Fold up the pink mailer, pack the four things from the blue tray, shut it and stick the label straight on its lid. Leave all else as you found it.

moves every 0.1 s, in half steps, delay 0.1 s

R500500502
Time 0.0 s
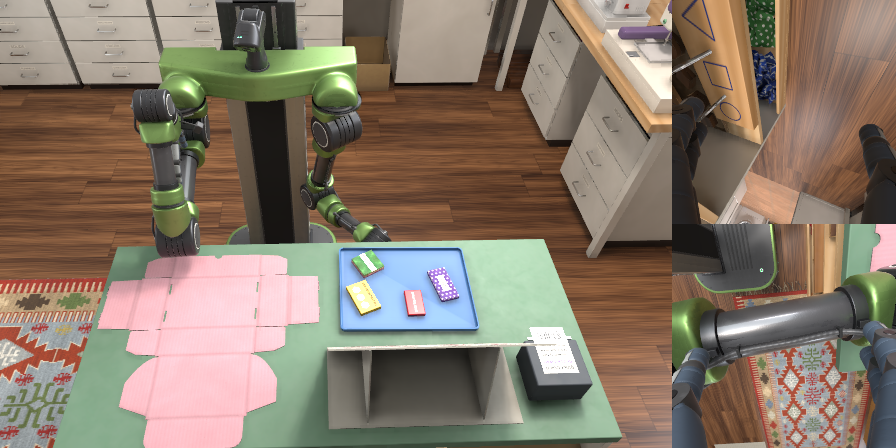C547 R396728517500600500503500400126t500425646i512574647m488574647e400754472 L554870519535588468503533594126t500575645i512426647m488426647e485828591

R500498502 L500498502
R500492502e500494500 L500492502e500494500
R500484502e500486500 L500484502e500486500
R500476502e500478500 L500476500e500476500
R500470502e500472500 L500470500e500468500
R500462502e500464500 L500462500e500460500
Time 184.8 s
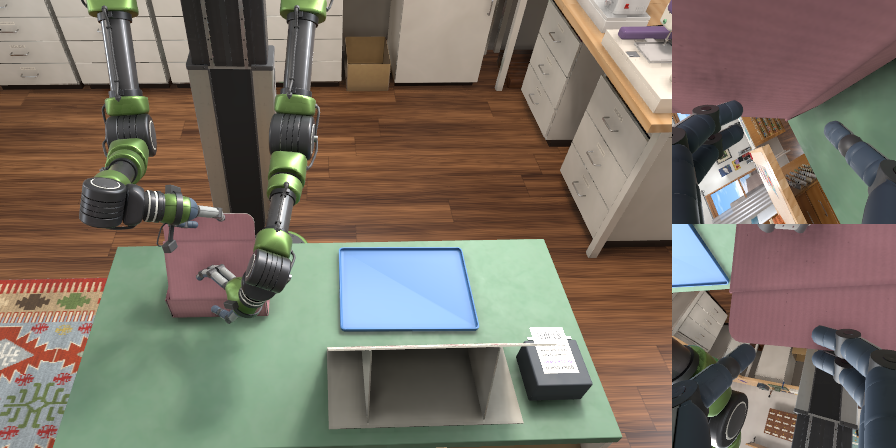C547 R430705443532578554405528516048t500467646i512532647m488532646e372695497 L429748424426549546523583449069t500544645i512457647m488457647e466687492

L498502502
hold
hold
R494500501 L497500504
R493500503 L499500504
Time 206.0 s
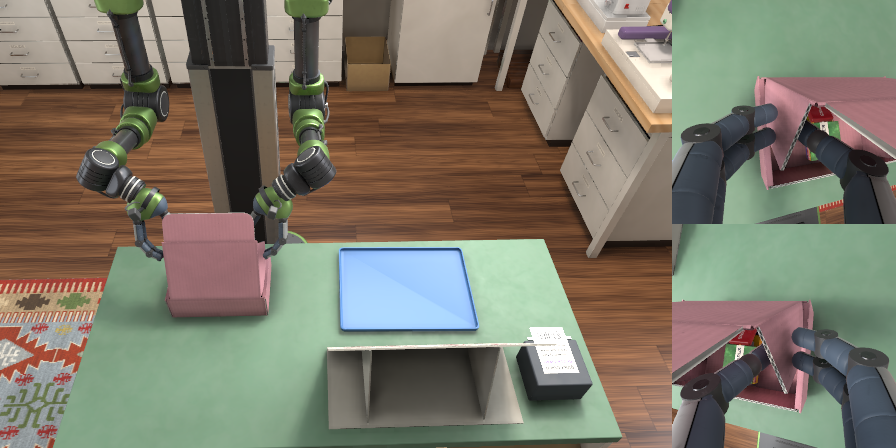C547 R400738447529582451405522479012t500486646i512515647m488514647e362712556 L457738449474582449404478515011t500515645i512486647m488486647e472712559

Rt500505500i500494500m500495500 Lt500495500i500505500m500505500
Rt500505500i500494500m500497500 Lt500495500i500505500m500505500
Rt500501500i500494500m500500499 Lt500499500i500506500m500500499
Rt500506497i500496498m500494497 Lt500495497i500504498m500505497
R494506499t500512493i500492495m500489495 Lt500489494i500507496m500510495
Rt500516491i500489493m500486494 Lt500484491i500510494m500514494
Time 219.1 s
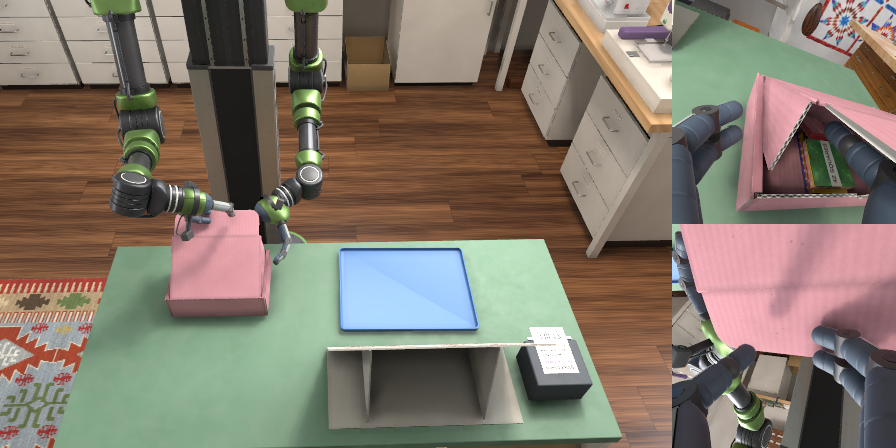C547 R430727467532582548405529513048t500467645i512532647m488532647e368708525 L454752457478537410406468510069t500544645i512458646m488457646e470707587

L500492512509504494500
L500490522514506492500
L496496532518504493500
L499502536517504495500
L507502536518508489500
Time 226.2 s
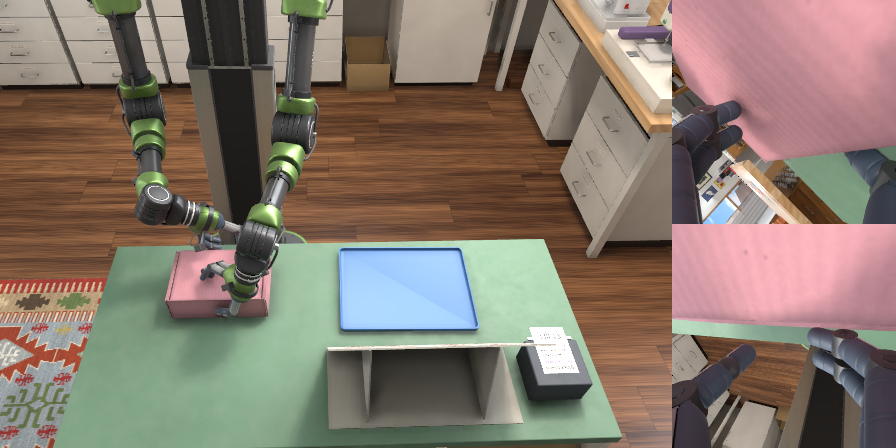C547 R429763476533592521406533504046t500467645i512528645m488532647e363712548 L427761434434571525533558425072t500546645i512456646m488457646e465703517

R494506497i500510503 Lt500498500m500501500
R496508511i500511503 Lt500494500i500504500m500504500
R495510527i500512503 Lt500493500i500505500m500505500
R494520540504500499500
R493530537506500499500i500508501 L497502504
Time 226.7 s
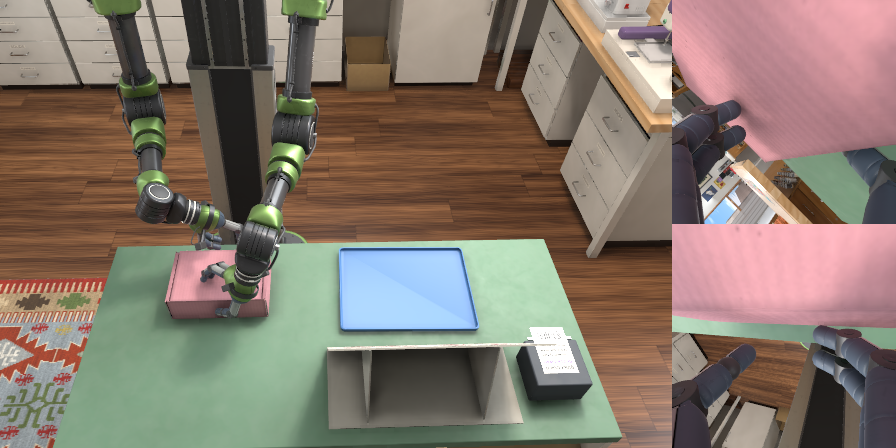C547 R429764479533592521406533504049t500467645i512535648m488532647e363712550 L428761433434571526533558426069t500545645i512456647m488460646e465703517

R493536527498500500500i500504500 L495494503506500501500t500496500i500504499
R494536509484500499500i500501499 L496484501511500504500t500498500m500499500
R495526493474500499500i500498499 L494476497521500508500t500499500i500502500m500498500
R496516481470500498500i500497499 L495476493528500512500t500501500i500498500m500496500
R496502477472500499500i500496499 L496480491532500514500
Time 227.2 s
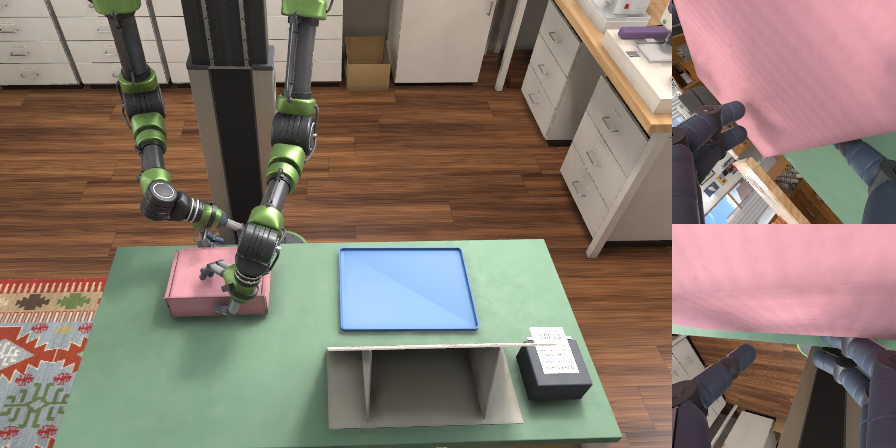C547 R429770482533593514406534501051t500467645i512538647m488532647e361712556 L427758433432566531531564430067t500544645i512459646m488460646e465702514

R496490479476498499500i500495499 L496484489534500515500i500498500
R495474483i500495499 L496488491532500512500t500496500
R495464485i500495500 L495492495528500512500t500494500
R495458485i500495500 L496496499519500508500t500493500
R495456485i500495500 Lt500492500
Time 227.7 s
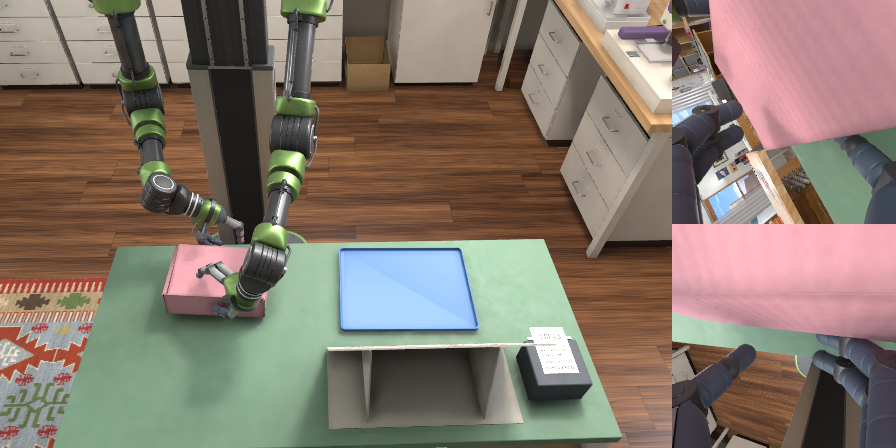C547 R429766479534594502406534497049t500467645i512535647m488532647e359712559 L427754431426551543524581446073t500548645i512457646m488458646e466694501

R495454483i500495500 Lt500492500
R495454483 Lt500492501
R496454481 Lt500492501
R496458481
R495472485
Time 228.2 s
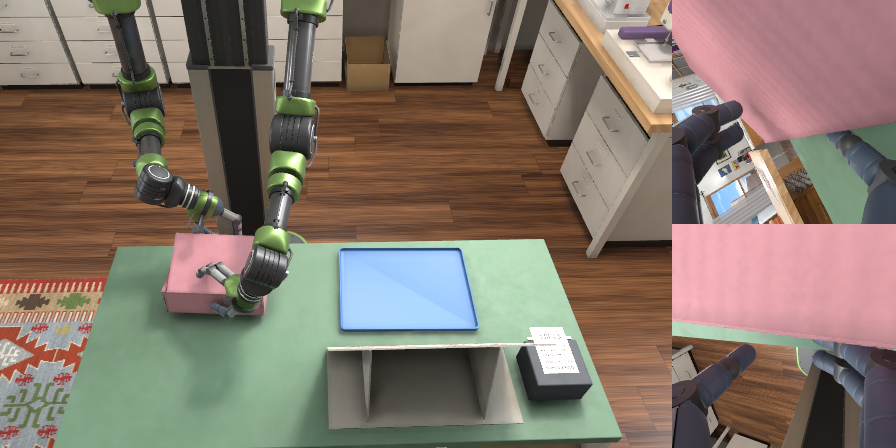C547 R429757476534594501406534497048t500467645i512531647m488532647e360712558 L427754431425549544523582448069t500544646i512457646m488458646e466693499

R496486491
Ri500499499
hold
R494502499500500500500 Lt500497499
Ri500501500
Lt500498499
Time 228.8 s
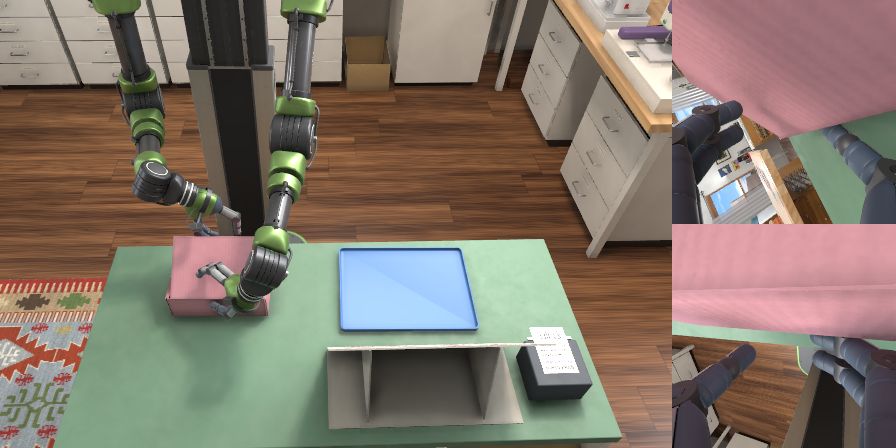C547 R429753475534594501406534497047t500467645i512530646m488532647e361712556 L427754431425549545523582448067t500542646i512457646m488458646e466693499

hold
R494502497 Lt500498500
R496498487 Lt500498500
R496494477i500501500 Lt500499500
R496492467i500501501 L498504502
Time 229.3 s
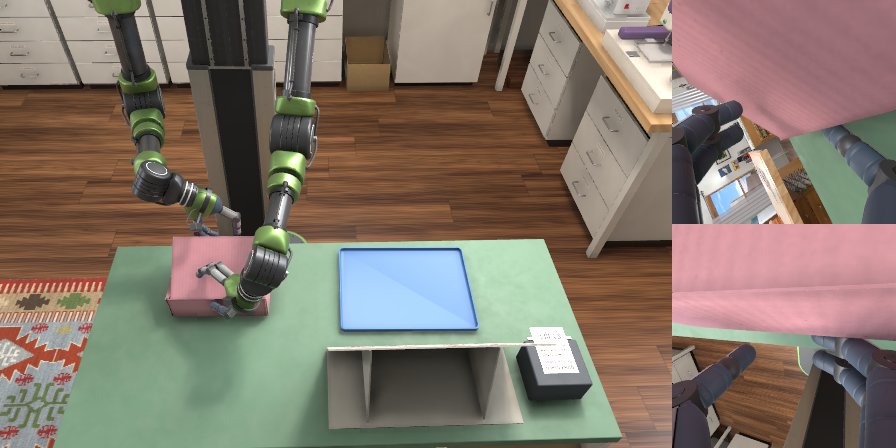C547 R429753474534594501406534497048t500467645i512532646m488532647e361712556 L427754431425549545523582448068t500543645i512457646m488458646e466693499

R495496462 L498504502500500498500
R496502467 L497508504494500497500
R495508475 L498512508487500493500
L500514510478500490500
R495506495i500498500 L499516514470500486500t500500501
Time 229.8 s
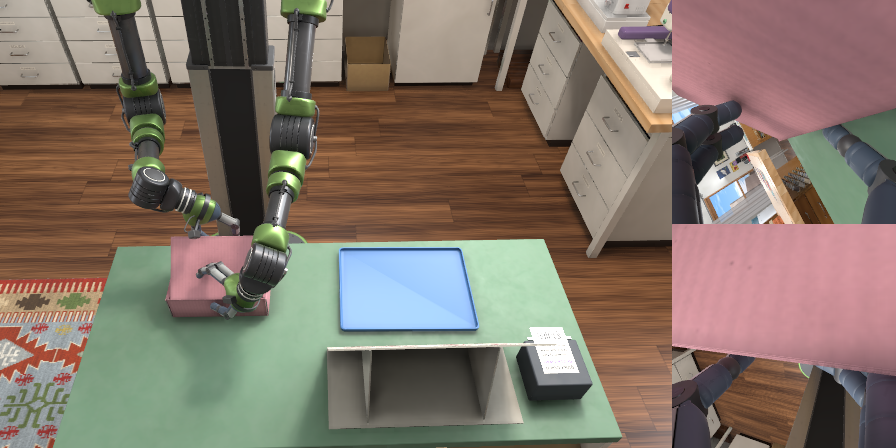C547 R430752468534594501406534497049t500467645i512534647m488532647e362712550 L427755431426553542525579444068t500542645i512456646m488458646e466694501

R496502501 L499516514470502486500t500501500
R495500507i500498499 L497516514474502487500t500502500i500503500
L498512508481500490500i500504501
Ri500498499
R494502499 Li500505501
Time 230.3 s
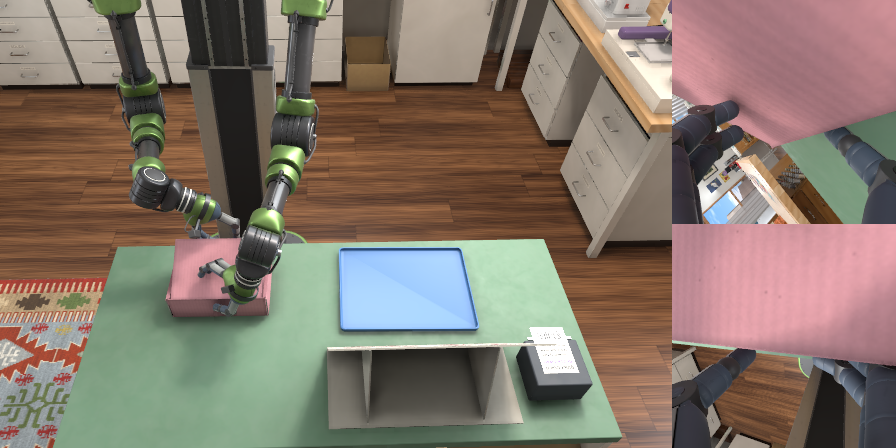C547 R430752469534594501406534497048t500467645i512532647m488532647e362712550 L427756433431565532531566432070t500544645i512454646m488458646e465701511

L497510504
Li500506501
hold
Li500507501
R494492509506498501500 L497512506i500508500
R494482521514498501500 L498518508494502497500
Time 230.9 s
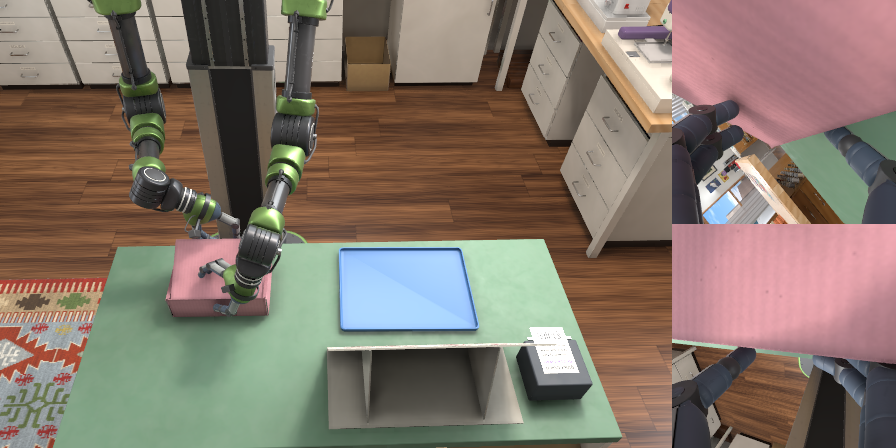C547 R430753469534594501406534497048t500467645i512532646m488532647e362712551 L427757433431565532531566431070t500544645i512454647m488458646e465701512

R493468525522498500500 L498520508493502497500i500508500
R493458517526500501500 L499518506489502496500i500507500
R494462497526500501500i500501500 L499518506489500496500
R497476473522500502500 L499518506489500496500
R497502461 L499516504493500497500
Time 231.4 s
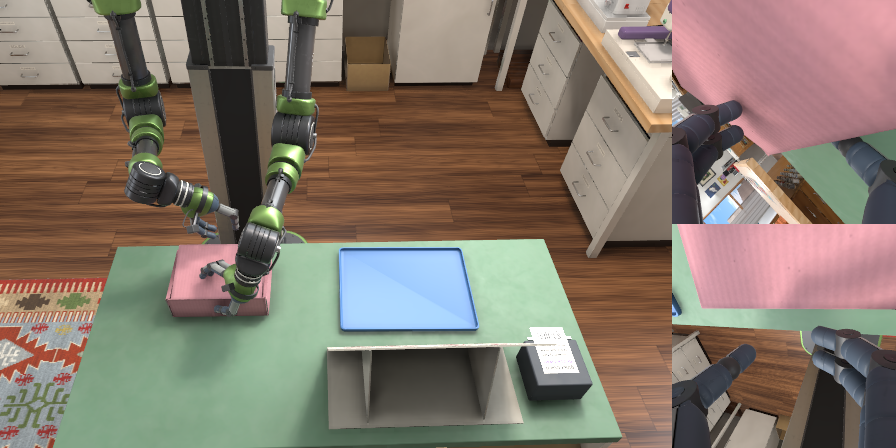C547 R429746472534593514406534502048t500467645i512531646m488532647e363712547 L427759434433568529531562428069t500544645i512457647m488458646e466702515

R496520456508498500500 L499516504493500497500
R495534464 L498514502
R495538475502500500500 L497512504496500497500
R494538487
R495534493 L498508502498500498500
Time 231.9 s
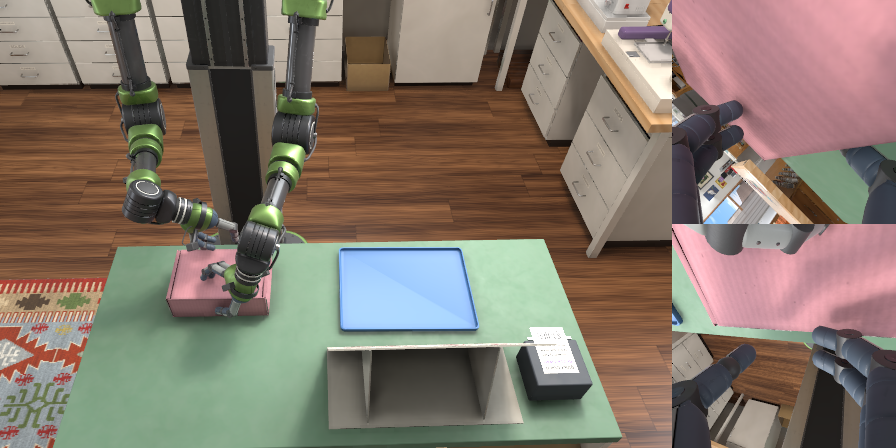C547 R430749465533592521406534504048t500467645i512532646m488532647e365711537 L428761434434570526532558425069t500544645i512458647m488458646e466704517

R496526497
hold
R496508501
hold
Ri500500501 Li500504499
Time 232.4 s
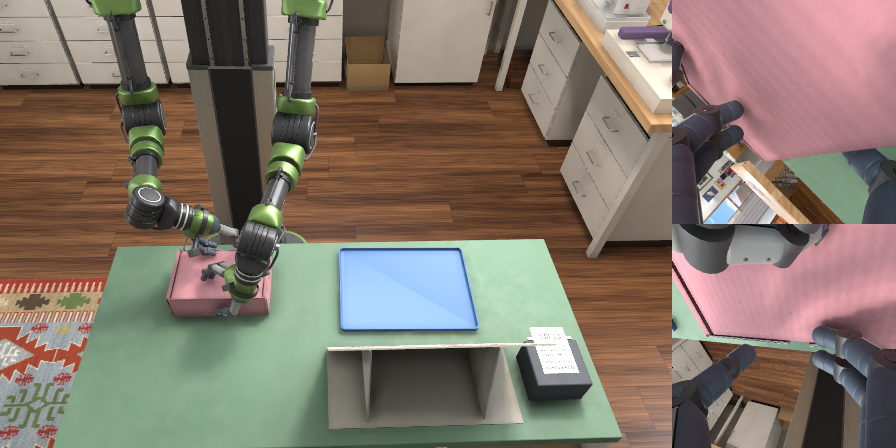C547 R430753464533592521406533504048t500467645i512532646m488532647e366711537 L428762434434571526533558425069t500544645i512458647m488458646e466704517

R494502501 L498502500m500503500
R494478499i500501501 L498480491i500501500m500511500
R496450499 L498452479m500512500
R494426497 L502426466502496500500i500499500m500512500
R489416494498500500500 L510414459506492503500m500512500
R470416478491504496500 L529408446514478511500t500490499i500508499m500505499
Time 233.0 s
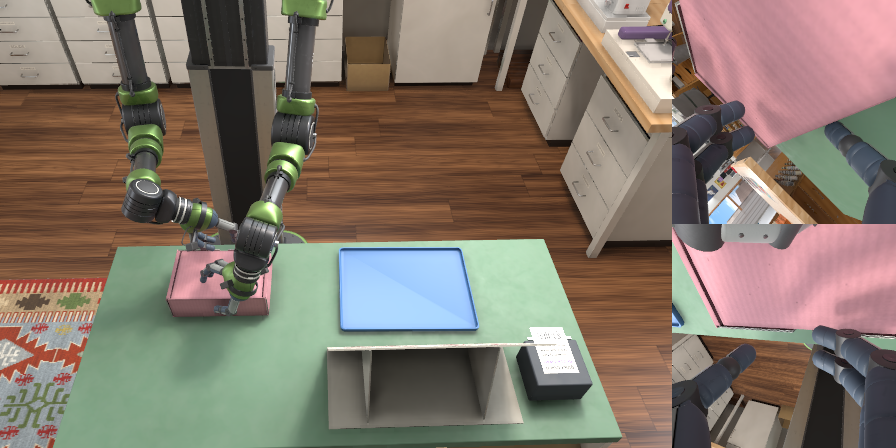C547 R430748464533592521406533504048t500467645i512532647m488532647e366711537 L428757432434571525533558425063t500544645i512459647m488467646e465703515

R447416459481508494500 L550404432523464519500t500498500i500502500m500501500
R422416442471510492500 L574404421530452522500t500492500i500509500m500503500
R405416435465512491500 L589404419534448525500t500488501i500512501
R392416436460514494500 L596404423534448525500t500488500
R385416441460516496500 L601404430532448524500t500489500i500510500
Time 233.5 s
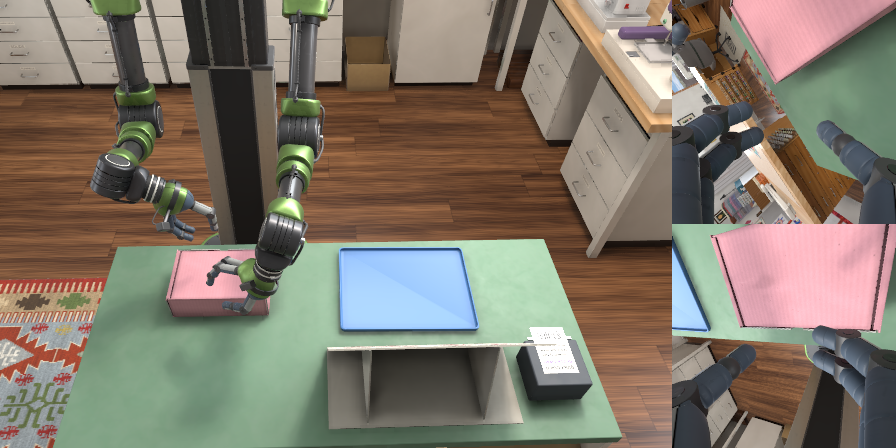C547 R421729457537593508407537504048t500467645i512532647m488532647e364711535 L437737419422560518541571442049t500537645i512465646m488475646e471696503

R383414451459516500500 L606402437532450523500t500489497i500509498m500510498
R379414461459514502500 L611404444530452522500t500499500i500502500m500501501
R378412468458514504500 L613404450530456522500t500495499i500504499m500503499
R378414477458514506500 L616406457531458520500t500501501i500500501m500496501
R407438486468512506500 L619404464531460520500
